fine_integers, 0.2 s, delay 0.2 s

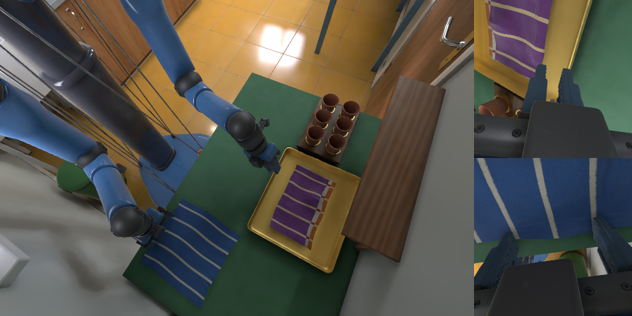R 343 -297 19, -1 1 -100, 2 -100 -1, 94. L 595 53 91, 48 1 -88, -88 -1 -48, 18. Base. Camera 656 -197 796, -25 30 -92, 87 48 -8
34256,-29673,1864,-31352,-270,213,9400,59469,5255,9133,-19486,19283,-4937,1803,0,0,0

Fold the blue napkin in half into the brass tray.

35474,-30365,2924,-31185,-2355,-303,9400,56455,1315,8376,-19963,19727,-4328,1803,21,-8,6
